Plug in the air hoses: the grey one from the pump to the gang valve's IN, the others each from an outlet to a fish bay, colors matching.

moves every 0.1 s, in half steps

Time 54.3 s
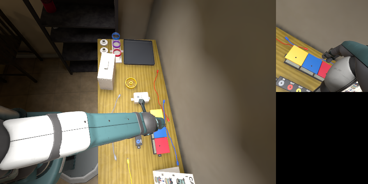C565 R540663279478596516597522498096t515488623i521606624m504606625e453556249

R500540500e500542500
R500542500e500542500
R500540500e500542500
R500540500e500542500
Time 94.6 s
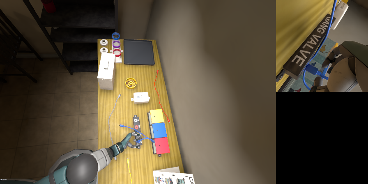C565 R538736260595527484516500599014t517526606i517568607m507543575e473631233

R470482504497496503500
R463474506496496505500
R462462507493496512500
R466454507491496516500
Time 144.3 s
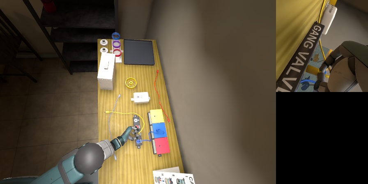C565 R538737273594533492513487598000t516537607i519552609m507545563e478631242

hold
hold
R498500499
hold
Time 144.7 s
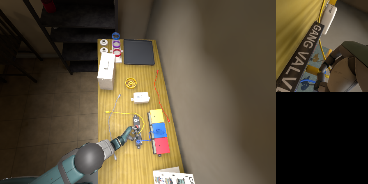C565 R539737273594533492513487598000t516537607i519552609m507545563e478631242

hold
hold
R500500500500500500500
hold
hold
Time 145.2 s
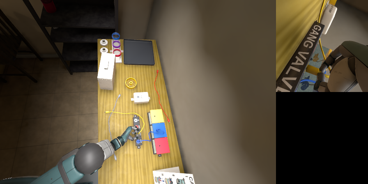C565 R539737273594533492513487598000t516537607i519552608m507545563e478631242

hold
Rt504518489
Rt503511494i502491492m500500502
Rt502499498i500505498m500499506
Rt501492499i498515499m499500508
Rt501490501i498515500
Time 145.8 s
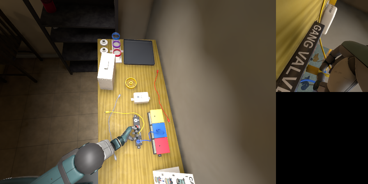C565 R539737273594533492513487598001t517535605i519558607m507544568e478631242

Rt500489502m500500506
Rt500493501i499504500m500499504
Rt500498500
Ri500499500
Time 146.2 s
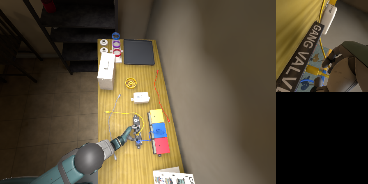C565 R539737273594533492513487598015t517526607i517568608m506544574e478631242

hold
R497498501
R488496500
R478492501499498502500
R467484502498496503500
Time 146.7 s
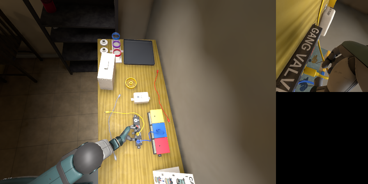C565 R535735273594534493511488599015t517526607i517567608m506544574e477630243

R461472503497496505500
R461460503491496511500
R468454504489496515500
R478462501490496513500
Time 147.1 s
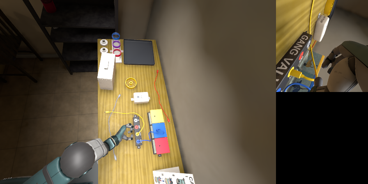C565 R528727274591541494509494599015t517526607i517567608m506544574e472617242

R486476501495498509500
hold
R500498500499500502500
hold
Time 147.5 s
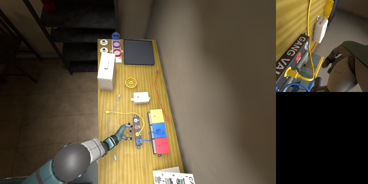C565 R526725274590544494508496600015t517526607i517567608m506544574e470612241

R500500500
R497500501
R492502507501498503500
R485504514502498508500
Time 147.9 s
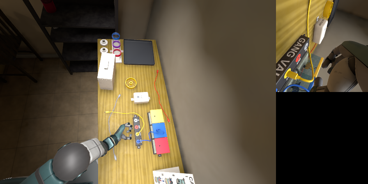C565 R525726275589545495508496600015t517526607i517567608m506544574e469612242

R469508526504498516500
R456512537506496522500
R442514550505494528500
R434516559504494532500
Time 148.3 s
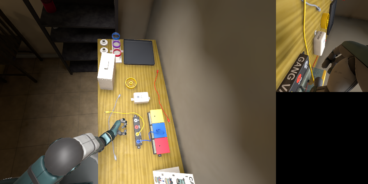C565 R515729283580560499506494600015t517526607i517567608m506544574e464609245

R428518562503496534500
R427520564502496536500
R427520564501498535500
R426520566501498535500
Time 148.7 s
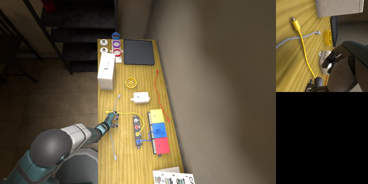C565 R499734296562578502505494600015t517526607i517567608m506544574e456606251

R424520565499500534500
R427518564496500532500
R433516556495500529500
R443514548496502523500
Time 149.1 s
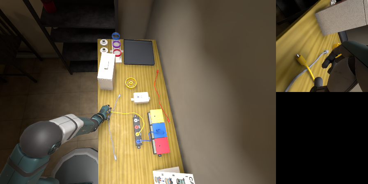C565 R484738309543590499507498600015t517526607i517567608m506544574e449606257

R460510534497502517500
R474506522497500510500
R487502511
hold
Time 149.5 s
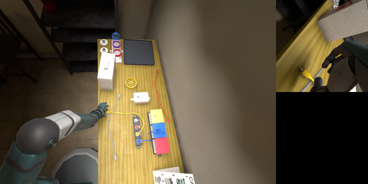C565 R479740312538593497507500600015t517526607i517567608m506544574e446607259

hold
R499502502
R499510502
R501522503501498498500
R504534505500496496500
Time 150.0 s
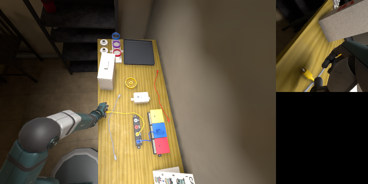C565 R479742313538592497507500600015t517526607i517567608m506544574e446609260

R504542505500496496500
R502542504500496496500
R501536503
R500526507501504503500
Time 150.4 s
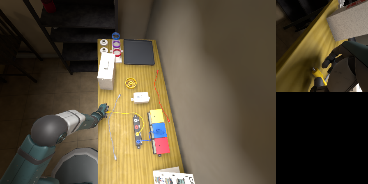C565 R480751314541591498504500600015t517526607i517567608m506544574e448616264

R501518514501508510500
R501508526501514514500
R502502533502520520500
R503500534503524523500
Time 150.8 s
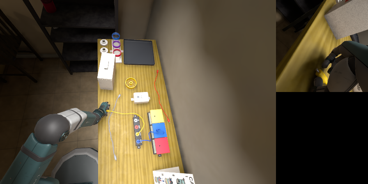C565 R480753319531595496514500599015t517526607i517567608m506544574e448619265

R506500533505526524500
R507500532508528523500
R508500530508530523500
R512500528509530521500
